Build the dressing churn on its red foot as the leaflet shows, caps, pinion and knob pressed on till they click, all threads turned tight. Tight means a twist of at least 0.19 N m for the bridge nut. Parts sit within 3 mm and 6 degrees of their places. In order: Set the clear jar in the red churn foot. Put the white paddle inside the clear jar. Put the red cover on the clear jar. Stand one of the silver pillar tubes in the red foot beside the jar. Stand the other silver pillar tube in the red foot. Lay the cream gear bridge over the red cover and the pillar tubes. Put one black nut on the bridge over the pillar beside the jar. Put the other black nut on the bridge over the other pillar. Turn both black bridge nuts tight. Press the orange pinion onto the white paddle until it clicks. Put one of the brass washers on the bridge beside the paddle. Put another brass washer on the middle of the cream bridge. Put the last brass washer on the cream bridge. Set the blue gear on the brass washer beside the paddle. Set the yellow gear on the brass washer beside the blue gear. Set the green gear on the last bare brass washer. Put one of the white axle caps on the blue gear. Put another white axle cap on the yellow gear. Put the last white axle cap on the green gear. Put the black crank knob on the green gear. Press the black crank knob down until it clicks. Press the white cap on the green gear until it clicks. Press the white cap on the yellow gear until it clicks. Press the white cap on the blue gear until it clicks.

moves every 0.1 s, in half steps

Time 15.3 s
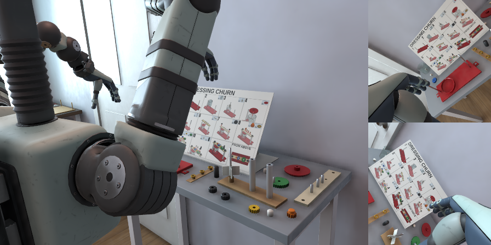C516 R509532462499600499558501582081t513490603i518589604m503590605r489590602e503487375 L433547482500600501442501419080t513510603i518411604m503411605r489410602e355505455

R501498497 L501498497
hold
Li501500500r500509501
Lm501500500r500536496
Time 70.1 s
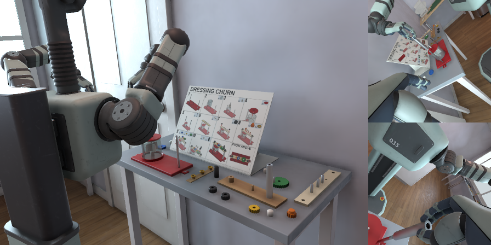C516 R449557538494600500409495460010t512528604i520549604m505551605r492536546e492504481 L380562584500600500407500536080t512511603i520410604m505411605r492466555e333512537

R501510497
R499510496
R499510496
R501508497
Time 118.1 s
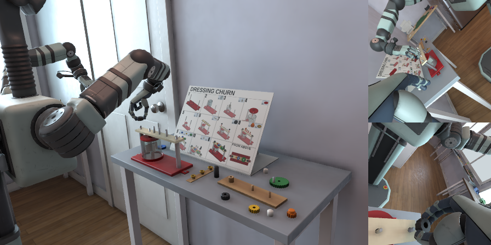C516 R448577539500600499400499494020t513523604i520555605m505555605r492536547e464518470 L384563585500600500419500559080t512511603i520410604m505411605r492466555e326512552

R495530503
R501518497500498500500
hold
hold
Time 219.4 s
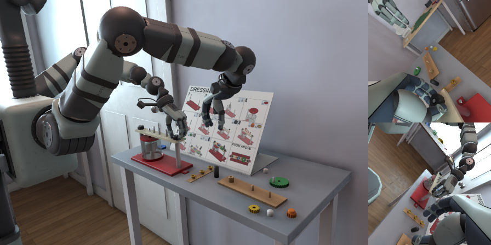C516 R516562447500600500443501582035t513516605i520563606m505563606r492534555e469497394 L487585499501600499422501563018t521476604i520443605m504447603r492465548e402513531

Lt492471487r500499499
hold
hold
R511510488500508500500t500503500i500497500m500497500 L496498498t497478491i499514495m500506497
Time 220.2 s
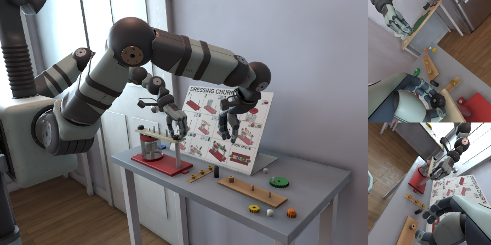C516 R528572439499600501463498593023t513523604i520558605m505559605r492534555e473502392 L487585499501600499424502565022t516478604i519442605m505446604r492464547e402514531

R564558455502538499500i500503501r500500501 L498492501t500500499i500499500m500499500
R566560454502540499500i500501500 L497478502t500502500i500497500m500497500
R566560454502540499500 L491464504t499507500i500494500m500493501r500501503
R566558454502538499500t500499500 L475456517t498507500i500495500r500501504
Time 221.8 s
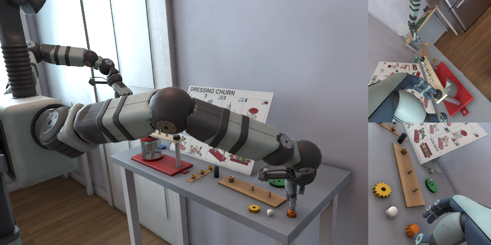C516 R561609418502600504527495596028t512519605i520560605m505560605r492534556e490535386 L430568547501600500422501562035t513485604i520437605m505437605r492466556e345504551

L406486579501498502500
L406486579
L404486580
L404486580501498502500
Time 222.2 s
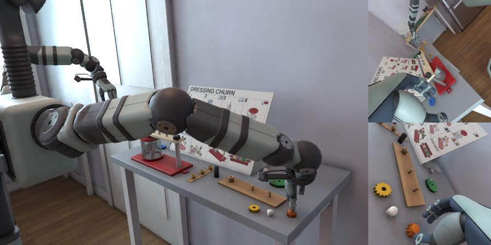C516 R561609417502600504527495596028t512519605i520560605m505560605r492534556e490535386 L410565565501600500421500562035t513485604i520437605m505437605r492466556e331505549

L406486579
L408486578501498502500
L413486575
L428488562
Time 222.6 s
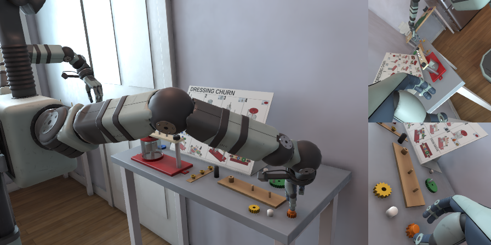C516 R561609418502600504527495596028t512519605i520560605m505560605r492534556e490535386 L391563581500600501421500561035t513485604i520437605m505437605r492466556e325504545

L448492544503498501500
L471496524
hold
hold
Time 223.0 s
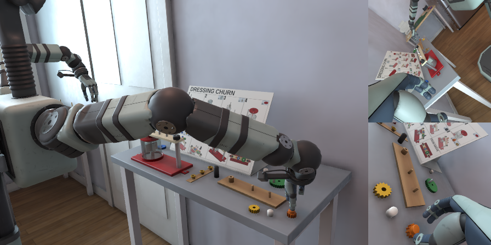C516 R561609418502600504527495596028t512519605i520560605m505560605r492534556e490535386 L385562585500600502420499560035t513485604i520437605m505437605r492466556e326503544

hold
hold
hold
L499500498
hold
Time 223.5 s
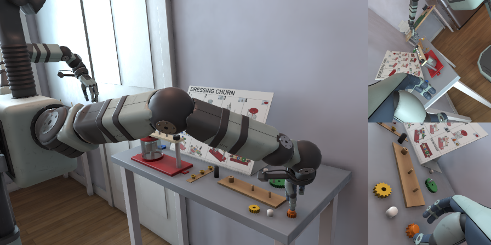C516 R561609418502600504527495596028t512519605i520560605m505560605r492534556e490535386 L386562585500600502420499560035t513485604i520437605m505437605r492466556e326503544

L499500498
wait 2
R497502499
R497508499
R499514498
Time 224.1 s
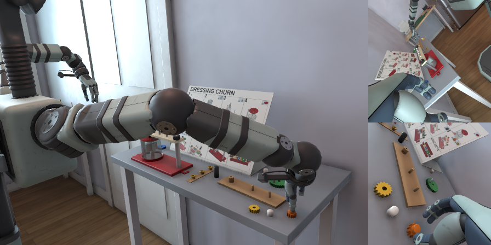C516 R561610417502600504527496596028t512519605i520560605m505560605r492534556e490535386 L386562585500600502420499560035t513485604i520437605m505437605r492466556e326503544

R499516498
R497516499
R496512501t500502500i500499500m500498500
R497506499t500505500i500495500m500495500
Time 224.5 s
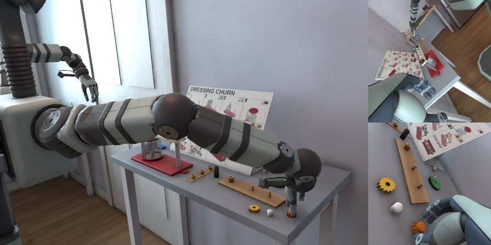C516 R561614417502600504527495596028t512519605i520560605m505560605r492534556e491538387 L386562585500600502420499560035t513485604i520437605m505437605r492466556e326503544

R497504499t501505499i500498500m500498499
Rt500501500m500499500
Ri500499500m501500500
Rt500504499i500497499m500497499r500500499
Rt500501500i500499500m500499500r500501500
Rt500504500i500497500m500496500r500501500
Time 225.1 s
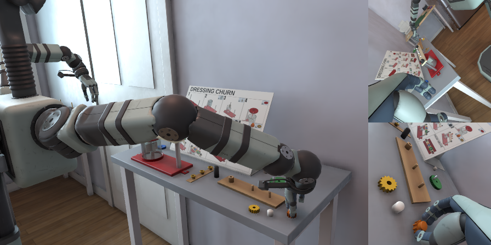C516 R561615417502600504527495596018t513524604i520555605m505555605r492534555e491538387 L386562585500600502420499560035t513485604i520437605m505437605r492466556e326503544

Ri500497501m500496501r500500501
Rt500503500i500496500m500495500
Rt500504500i500495500m500495500
Rt500504500i500494500m500495500
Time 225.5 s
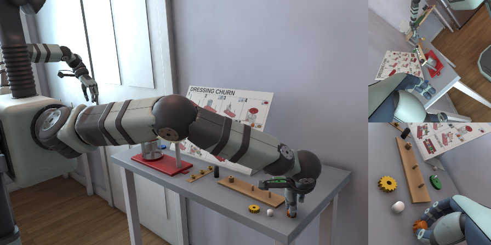C516 R561615417502600504527495596012t513527604i520552605m505551605r492534556e491538387 L386562585500600502420499560035t513485604i520437605m505437605r492466556e326503544

Rt500499500m500499500
R497498499501502502500t500504499i500498499m500498499r500500499
Rt501511496i499497498m500496497r500500498
R497498499500500500500t501513496i499497498m500495497r500500497
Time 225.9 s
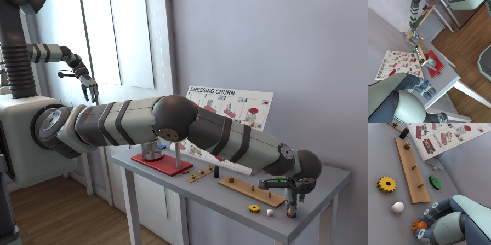C516 R561614417501600505528495596010t513526605i520549606m505549605r492534556e491539387 L386562585500600502420499560035t513485604i520437605m505437605r492466556e326503544

hold
Ri499494498m500495498r500500498
Rr500500498
R497498499r500500498
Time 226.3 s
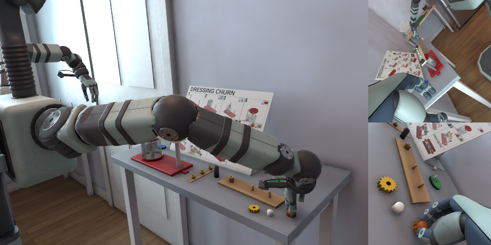C516 R561615417501600504528495596009t513528604i520550605m506549605r492534552e491539387 L386562585500600502420499560035t513485604i520437605m505437605r492466556e326503544

hold
Rr500500498
R496496501
R492480503
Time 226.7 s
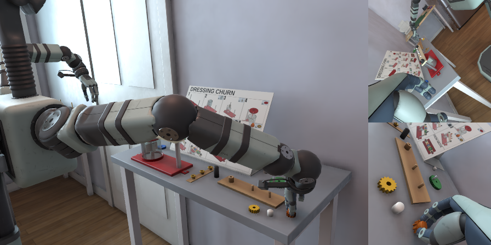C516 R561614417501600504528495596009t513528604i520550605m506549605r492534550e491538387 L386562585500600502420499560035t513485604i520437605m505437605r492466556e326503544

R488464511r500501498
R473454528
R454452547
R434456568e468430492
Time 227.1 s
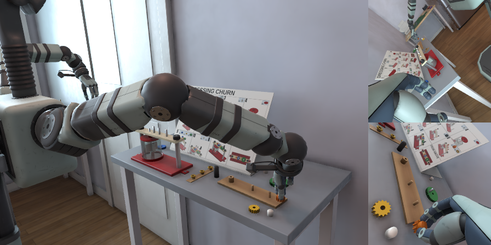C516 R554605425501600505528495596009t513528604i520550605m506549605r492535548e487528386 L386562585500600502420499560035t513485604i520437605m505437605r492466556e326503544

R420460582t501512496m499494498r500501499
R413460589t502514496i498493498
R414460591t502515495m499493497
R414462591i498492497
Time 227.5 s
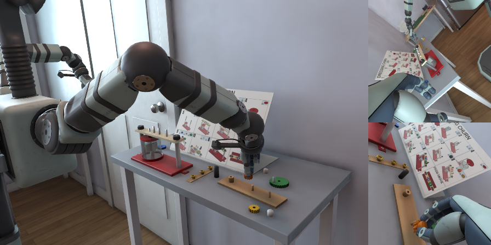C516 R536597444502600504528495596008t513529604i520550606m505549605r492536547e480513386 L386562585500600502420499560035t513485604i520437605m505437605r492466556e326503544

R414462591
R414462591
R414460591
R416460590
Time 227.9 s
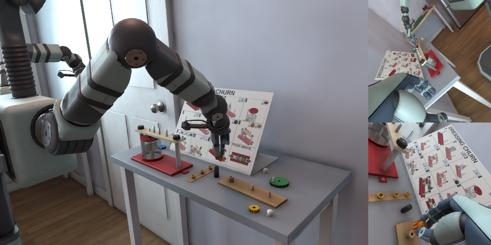C516 R520590462502600504528496596008t513529604i520550605m505549605r492536547e474502392 L386562585500600502420499560035t513485604i520437605m505437605r492466556e326503544

R417462589
R416462590
R416462590
R416462590
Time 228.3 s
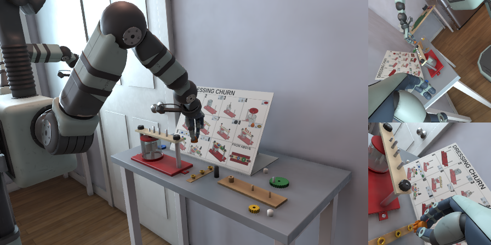C516 R502581482502600504528496596008t513529604i520550605m505549605r492536547e469493403 L386562585500600502420499560035t513485604i520437605m505437605r492466556e326503544

R416464587
R414466588t501512496i499493498m500494498
R416468590502500499500t501513495i499492497m500494497
R417474591t501514495m500493497
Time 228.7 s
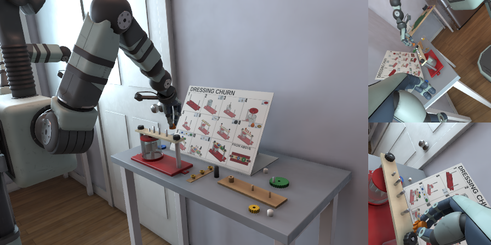C516 R481574504502600504527495596008t513529604i520550605m505549605r492536547e460486419 L386562585500600502420499560035t513485604i520437605m505437605r492466556e326503544

R417480591t500509497i499494498m500495498
R416484590
R419490585
R437508568t501510497
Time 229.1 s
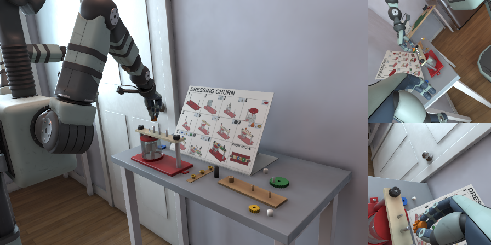C516 R463571523502600504527495596008t513528604i520550605m505549605r492536547e449484436 L385562585500600502420499560035t513485604i520437605m505437605r492466556e326503544

R456526546
R477532523
R493530507
R501520497
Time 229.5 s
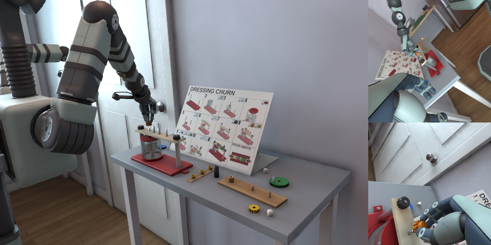C516 R458578528502600504528495596008t513528604i520550605m505549605r492536547e446486445 L386562585500600502420499560035t513485604i520437605m505437605r492466556e326503544

hold
hold
hold
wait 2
R504498495
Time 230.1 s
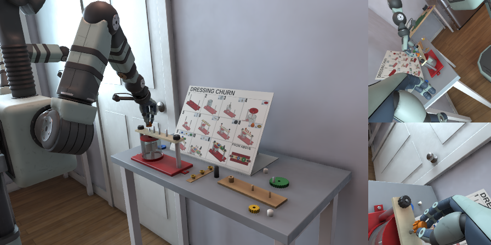C516 R458578528502600505528495596008t513528604i520550605m505549605r492536547e447487446 L386562585500600502420499560035t513485604i520437605m505437605r492466556e326503544

hold
hold
hold
R501502497
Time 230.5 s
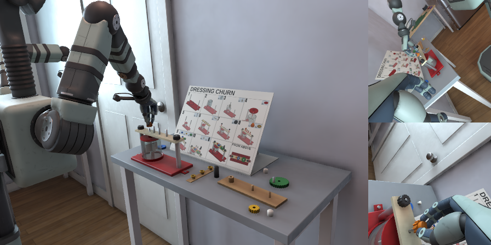C516 R459578528502600505528495596008t513528604i520550605m505549605r492536547e447487446 L386562585500600502420499560035t513485604i520437605m505437605r492466556e326503544

R501506497
R499508496
R499508496
R501506497
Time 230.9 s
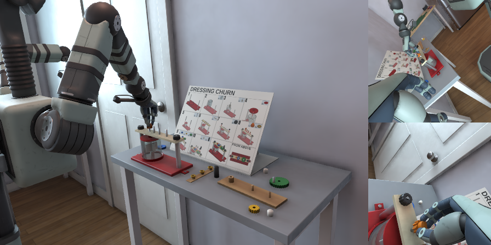C516 R459580528502600505528495596008t513528604i520550605m505549605r492536547e447487446 L386562585500600502420499560035t513485604i520437605m505437605r492466556e326503544

R499506498
R499506498
R499506496t501511497i498494498
R501498497t501513496i498493498
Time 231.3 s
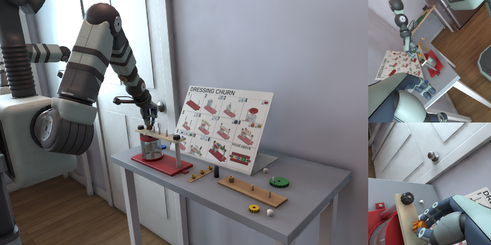C516 R459581528502600505528495596008t513528604i520550605m505549605r492536547e448488447 L386562585500600502420499560035t513485604i520437605m505437605r492466556e326503544

hold
hold
R501496497i499493497
hold
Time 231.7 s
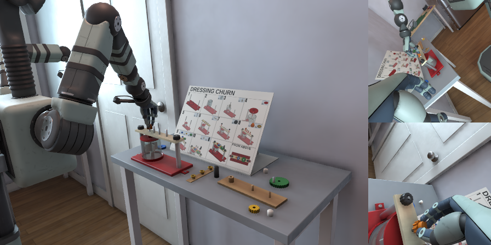C516 R459581528502600505528495596008t513528604i520549605m505549605r492536547e448487447 L386562585500600502420499560035t513485604i520437605m505437605r492466556e326503544

hold
Rt501510497i499494498
hold
R499500496
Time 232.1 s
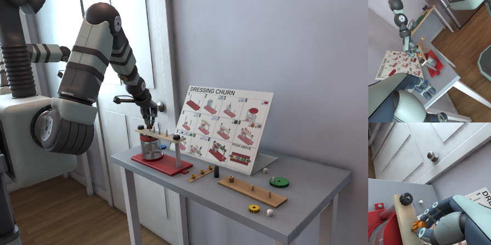C516 R459581528502600505528495596008t513528604i520550605m505549605r492536547e448487447 L386562585500600502420499560035t513485604i520437605m505437605r492466556e326503544

R499502496
R501504497
R501506497
R501506497
